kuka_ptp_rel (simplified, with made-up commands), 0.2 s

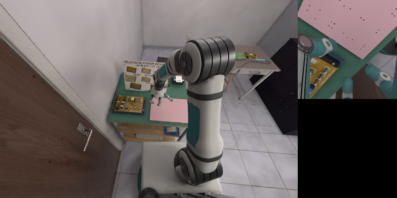R joints -14 27 117 1 36 -144, 517 114 173, 1 1 -100, -92 39 -1, 60, tips 0 -38 147, 109 -35 133, 22 31 146, -22 31 147, -112 -36 130. Torso joints 761. Base. Camera 15 187 897, 58 -1 -82, -2 -100 0

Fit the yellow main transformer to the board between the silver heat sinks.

PTP_REL {A1 3.81, A2 -3.37, A3 3.84, A4 -0.37, A5 -0.18, A6 -0.39}
GRIP(60.4)
